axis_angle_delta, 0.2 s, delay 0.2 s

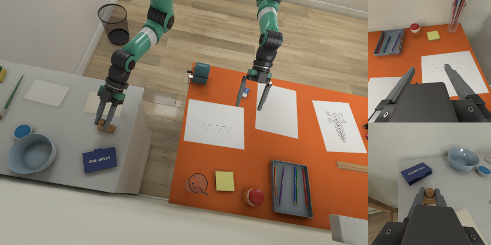R 421 -344 61, 75 -24 -62, -31 -95 0, 27. L 243 200 94, 72 0 -70, 0 -100 0, 80. Camera 625 -74 704, -39 4 -92, -15 98 11

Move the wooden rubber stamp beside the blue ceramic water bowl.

right position: 1.5 -3.3 1.7; gripper: 0.0
left position: 0.0 0.0 0.0
